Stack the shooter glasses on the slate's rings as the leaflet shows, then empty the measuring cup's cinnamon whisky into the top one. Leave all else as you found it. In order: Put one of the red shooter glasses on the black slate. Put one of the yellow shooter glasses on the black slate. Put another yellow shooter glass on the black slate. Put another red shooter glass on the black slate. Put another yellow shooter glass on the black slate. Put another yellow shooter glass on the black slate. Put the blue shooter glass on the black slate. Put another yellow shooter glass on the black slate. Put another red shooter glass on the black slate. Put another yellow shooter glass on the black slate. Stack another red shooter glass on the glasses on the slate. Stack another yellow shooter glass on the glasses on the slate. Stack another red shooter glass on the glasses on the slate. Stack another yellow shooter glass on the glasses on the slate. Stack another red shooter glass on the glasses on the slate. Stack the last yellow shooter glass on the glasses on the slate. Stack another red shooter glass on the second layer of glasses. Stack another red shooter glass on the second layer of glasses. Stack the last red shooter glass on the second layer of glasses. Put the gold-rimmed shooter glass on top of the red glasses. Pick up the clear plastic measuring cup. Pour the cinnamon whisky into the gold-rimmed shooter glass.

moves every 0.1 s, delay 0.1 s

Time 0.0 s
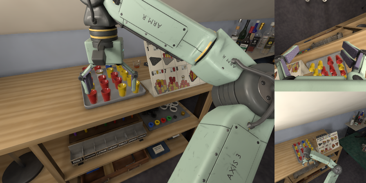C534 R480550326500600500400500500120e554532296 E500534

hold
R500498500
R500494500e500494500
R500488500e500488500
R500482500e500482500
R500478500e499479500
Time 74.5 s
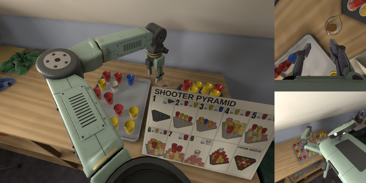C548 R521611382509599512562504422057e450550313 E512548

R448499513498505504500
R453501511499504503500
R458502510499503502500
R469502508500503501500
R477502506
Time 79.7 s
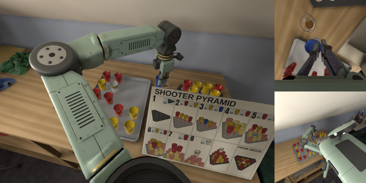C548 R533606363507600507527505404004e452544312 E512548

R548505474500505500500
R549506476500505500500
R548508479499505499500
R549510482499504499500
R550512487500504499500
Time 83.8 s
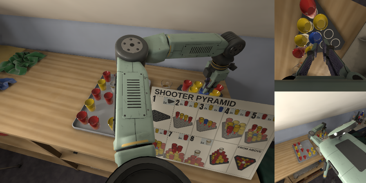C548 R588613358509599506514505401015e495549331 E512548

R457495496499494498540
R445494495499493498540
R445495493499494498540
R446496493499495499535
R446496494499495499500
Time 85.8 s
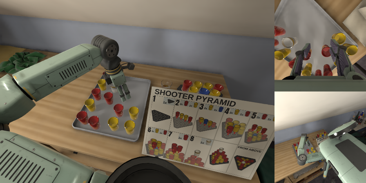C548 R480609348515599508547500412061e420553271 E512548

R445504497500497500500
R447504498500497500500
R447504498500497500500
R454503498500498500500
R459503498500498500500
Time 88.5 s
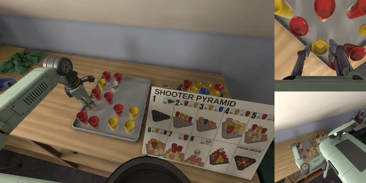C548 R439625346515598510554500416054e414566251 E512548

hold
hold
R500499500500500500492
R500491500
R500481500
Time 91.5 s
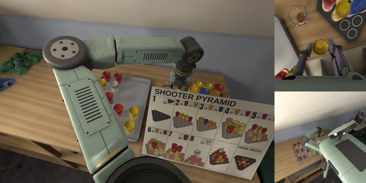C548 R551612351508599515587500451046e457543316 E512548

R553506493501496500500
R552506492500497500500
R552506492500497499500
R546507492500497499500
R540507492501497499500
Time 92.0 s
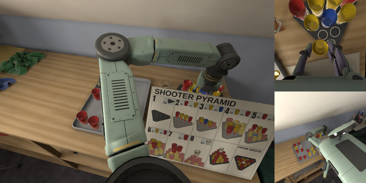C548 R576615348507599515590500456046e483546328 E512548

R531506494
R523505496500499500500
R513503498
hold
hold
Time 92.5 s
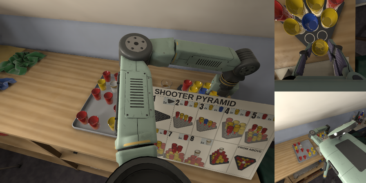C548 R592618345507599516591500459046e498548331 E512548

hold
hold
hold
R505502505
R509504511
R512507513
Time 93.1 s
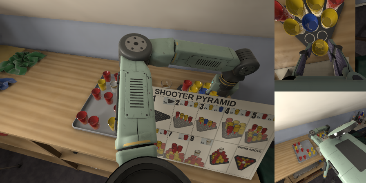C548 R592618346507599516591500459046e498548331 E512548

R511508512501500499500
R507508508
R502508503
R500506500
R500504500
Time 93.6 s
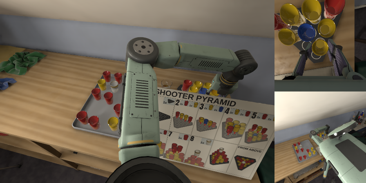C548 R596623351507598516591500459046e503551332 E512548

hold
hold
hold
hold
R500501500500500500511
hold
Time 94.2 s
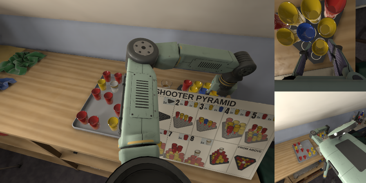C548 R596623351507598516591500459046e503552332 E512548

hold
hold
R500495499
R499486499
R493478499500501500500
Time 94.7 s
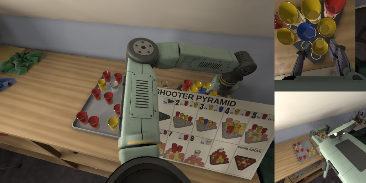C548 R596622350507598516591500459057e503551332 E512548

R484475499501504500500
R471480500502507499500
R457489501503508498500
R448497503504508498500
R446501504503507498500
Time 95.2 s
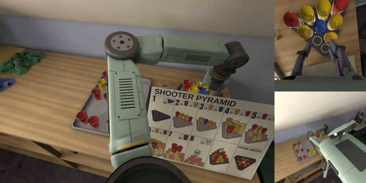C548 R582613350511598519587500450057e489546329 E512548

R446502504502506499500
R445502503501507500500
R444501504500507500500
R445500504499508501500e451511474
R445500504498508501500
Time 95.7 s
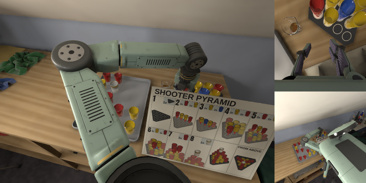C548 R553614352516597521580500440057e459547318 E512548

R445500503498508502500
R445499503498508502500
R446499503498508502500
R443499504498507502500
R444498503498507502500
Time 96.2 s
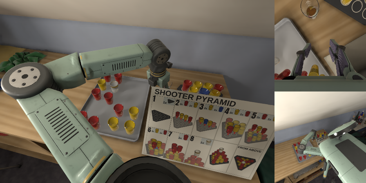C548 R524613354516598515570500428057e437552302 E512548

R445497503499507502500
R445497503499506502500
R446498503499505502500
R444498503499505501500
R444499502499505501500
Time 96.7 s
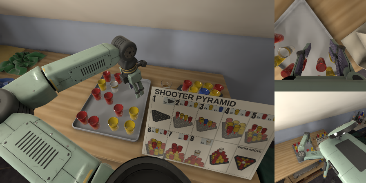C548 R497612355515598512562500421057e424556284 E512548

R445499502499505501500
R450500502499504501500
R454501503500503501500
R462502502500502501500
R469502501500501501500
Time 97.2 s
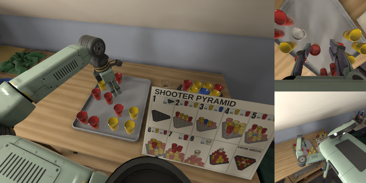C548 R468612356516598510555500416057e418560271 E512548

R481501501500501501500
hold
R499500500
R500500500
hold
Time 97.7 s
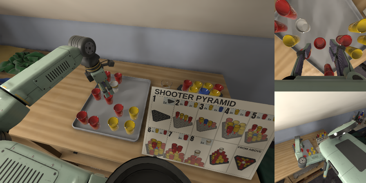C548 R461612357515598509554500416057e417561268 E512548

R500505501500500500504
R500513501
R500520501
R500523501
R500522501
R501519500
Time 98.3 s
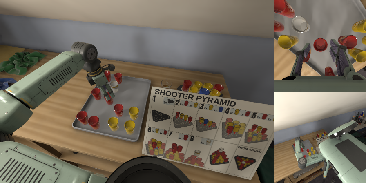C548 R461619357515598509554500416061e417564268 E512548

R500513500
hold
R500501500
hold
hold
R500500500500500500479
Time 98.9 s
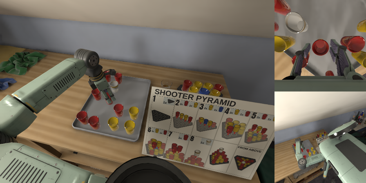C548 R461625357515598509554500416061e417567268 E512548

hold
hold
hold
hold
hold
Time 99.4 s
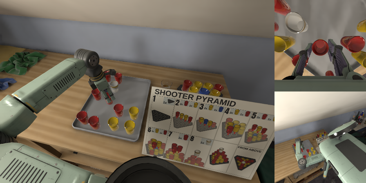C548 R461625357515598509554500416047e417567268 E512548

R500500500500500500492
hold
R500495500
R500486500
R502474500
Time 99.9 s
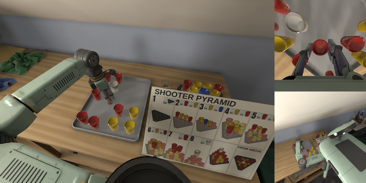C548 R461625357515598509554500416046e417566268 E512548

R505465499500499500500
R517466497500498500500
R535477493500497500500
R550489491500497500500
R555496491500497500500
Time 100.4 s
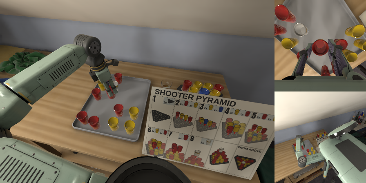C548 R468610356514598510556500417046e418558270 E512548

R555500491499497500500e509495523
R555501491500497500500
R555501490500497499500
R555501490500497499500
R556501490500497499500
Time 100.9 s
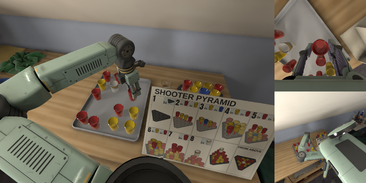C548 R494609351513599511560501420046e424554282 E512548

R556502490500496500500
R555502490500496499500
R554502490500497499500
R556502490500497499500
R556503490500497500500
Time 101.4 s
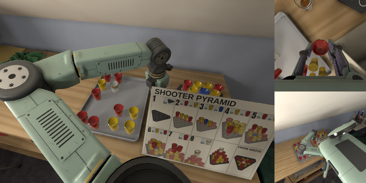C548 R527611346513598512566500425046e437548300 E512548

R555504490500497500500
R555505490500497499500
R554506491500497499500
R555507491
R551508492500498500500
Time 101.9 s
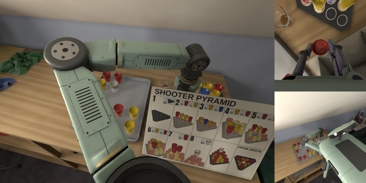C548 R556613341512599512570500429046e460544318 E512548

R546508494
R537508496501499499500
R529507497501499499500
R518505498
R508502499
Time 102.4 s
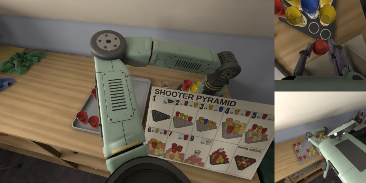C548 R577617338512599513572501430046e482544327 E512548

hold
hold
R506502503
R512504505499500500500
R516507506
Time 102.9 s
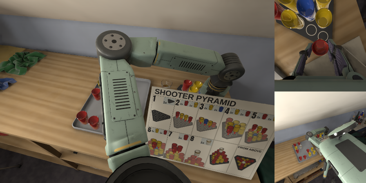C548 R581618338512598513572500431046e484545328 E512548

R515508506
R510508504
R503507501
R500506500
R499504500
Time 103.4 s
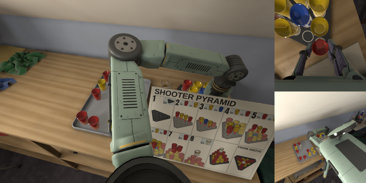C548 R587623340512599512572500431046e490548330 E512548

R500502500
hold
hold
R500501500500500500511
hold
hold
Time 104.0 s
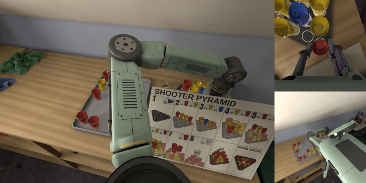C548 R587624340512599512572500431046e490548330 E512548

R500500500
hold
hold
R499495500
R499485499
R495478499500502500500
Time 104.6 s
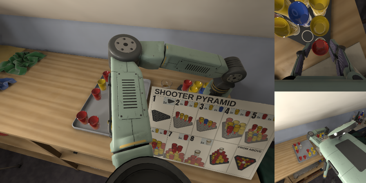C548 R587623340512599512572500431057e490548330 E512548

R489477501500506500500
R477484505501510499500
R464492509503513498500e455505490
R453501513504514497500
R449509516504513496500
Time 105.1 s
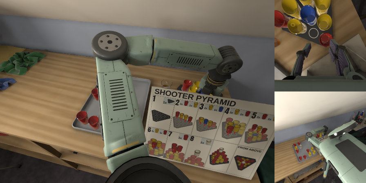C548 R577614342515598513563501422057e478545326 E512548

R448512518503511497500
R448513518501510499500
R447513518500511500500
R447512517500512501500
R446510517500512502500
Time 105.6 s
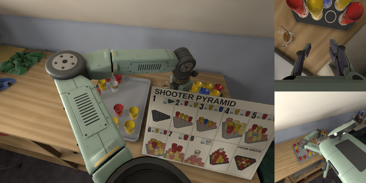C548 R550620350522597513545502411057e451554315 E512548

R447507517500512503500
R445505518500513504500
R446502517499513504500
R446498516499513504500
R446495515500512505500
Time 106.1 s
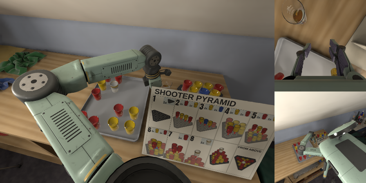C548 R524623359521598508525503403057e436559302 E512548

R445493515500512505500
R446491515500512504500
R446490515500511504500
R446489514501510504500
R447488513501509503500
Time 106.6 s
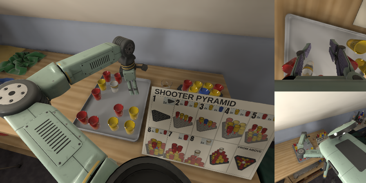C548 R493619367515599503501503400057e429559293 E512548

R445488514501509503500
R446489514500508503500
R445491514501507503500
R449493512501506502500
R453496510501505501500
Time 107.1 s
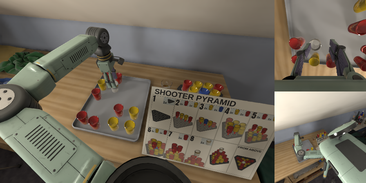C548 R464613374511599502486504401057e426558288 E512548

R462498509500504501500
R470501507500503501500
R481501505500502501500
R491501502
hold
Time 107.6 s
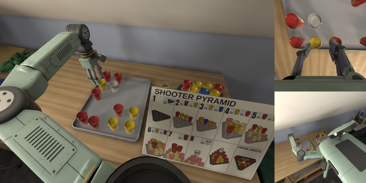C548 R446612378510599502479504402057e426559288 E512548

hold
hold
R500500500501500500465
hold
R500500500500500500500
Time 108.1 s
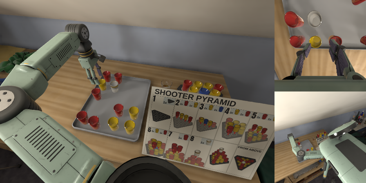C548 R445612378510599502479504402057e426559288 E512548

hold
hold
hold
hold
hold
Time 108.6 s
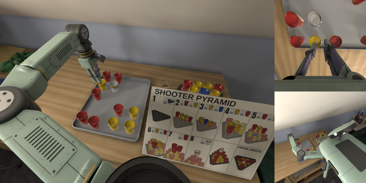C548 R445612378510599502478504402023e426559288 E512548

R501504500
R501512501501500501500
R501520501
R500523501
R500523500
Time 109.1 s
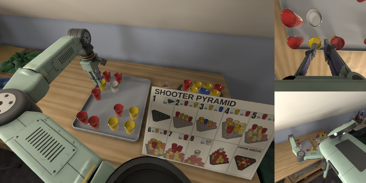C548 R445617379509600503478505402022e425561288 E512548

R500519500
R500512499
R500505500
R500501500
hold
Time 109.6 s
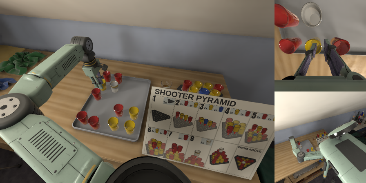C548 R445625379509600503478505402022e425565288 E512548

hold
R500500500500500500478
hold
hold
hold
hold
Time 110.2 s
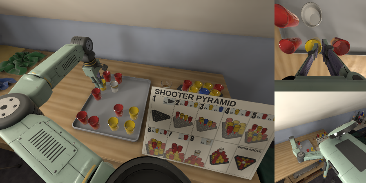C548 R446625379509600503478505402007e425565288 E512548

hold
hold
hold
R500495500
R500486500
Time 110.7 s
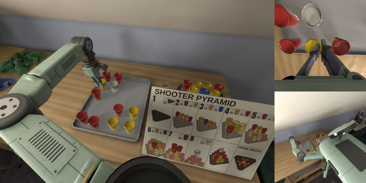C548 R446625379509600503478505403003e425565288 E512548

R500475500
R501465499
R507461498500503500500
R516465494500509500500
R527473490500514500500
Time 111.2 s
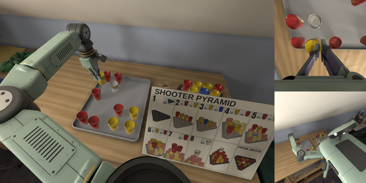C548 R447610378509600503475505403003e426558287 E512548

R537484484499516500500
R545490479499516500500
R549492475500514500500
R550492474500512499500
R549492475499511499500
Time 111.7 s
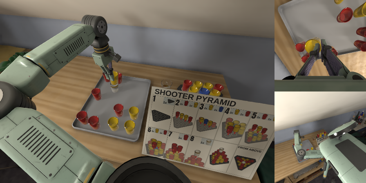C548 R469602368509600501451505413003e426553286 E512548

R550493476499510499500
R550495477499508500500
R552497479500508499500
R552499481500507499500
R553501483500507499500
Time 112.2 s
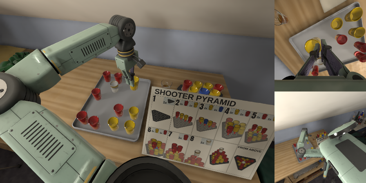C548 R495600356509600499437505423003e429550290 E512548

R554503484499507500500
R554506486499507500500
R554508488500506499500
R553509491500505499500
R553511492500505499500
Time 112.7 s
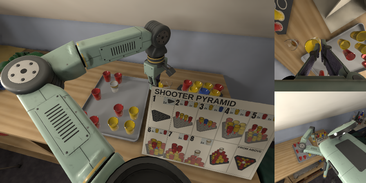C548 R523602349509600497428504430003e439548303 E512548

R553513494500505499500
R553514496500505499500
R553516498500505500500
R552518500501504500500
R548519502501504499500
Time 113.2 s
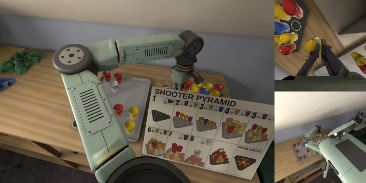C548 R549609346508600496423504437003e459550319 E512548

R542518504501503499500
R534516504500503499500
R526513505
R516509504
R507504503
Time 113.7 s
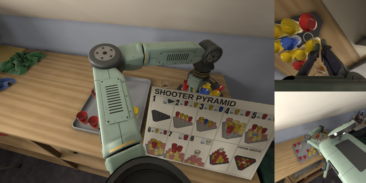C548 R570618348508600496419504441003e476554328 E512548

R501500501501501500500
hold
R500499500500500500500
R504501501
R510502503
